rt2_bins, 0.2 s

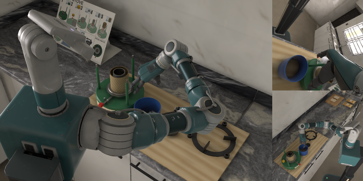R 544 -136 222, 25 20 -95, -65 76 -1, 96, tips 15 -12 123, 24 101 126, 7 106 125, -10 40 66, -21 39 59. Base. Camera -463 -373 1150, 71 20 -68, 26 -96 0

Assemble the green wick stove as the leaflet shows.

0 124 121 98 128 128 134 0 128 128 128 128 128 128 128 128 128 128 128 128 128 128 128 128 128 128
